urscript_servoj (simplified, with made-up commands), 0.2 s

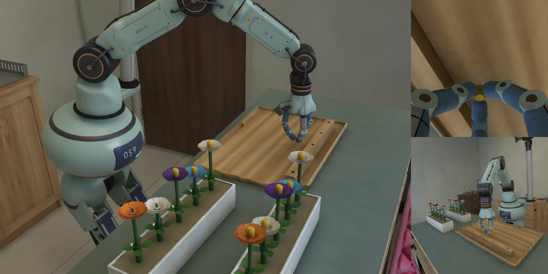R joints -20 46 74 -3 52 -104, 559 214 50, 0 0 -100, -59 81 0, 10, tips 0 -12 146, 11 6 147, -12 7 146. Torso joints 274. Base. Camera 917 -985 699, -44 77 -46, 87 48 -3
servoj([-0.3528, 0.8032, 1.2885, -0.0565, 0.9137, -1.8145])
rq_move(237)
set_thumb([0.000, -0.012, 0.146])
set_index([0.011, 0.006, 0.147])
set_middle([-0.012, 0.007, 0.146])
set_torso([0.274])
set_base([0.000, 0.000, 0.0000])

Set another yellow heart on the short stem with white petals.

servoj([-0.2905, 0.7077, 1.3808, -0.0472, 0.9190, -1.8768])
rq_move(255)
set_thumb([0.000, -0.010, 0.145])
set_index([0.007, 0.004, 0.144])
set_middle([-0.008, 0.005, 0.144])
set_base([0.000, 0.000, -0.0001])
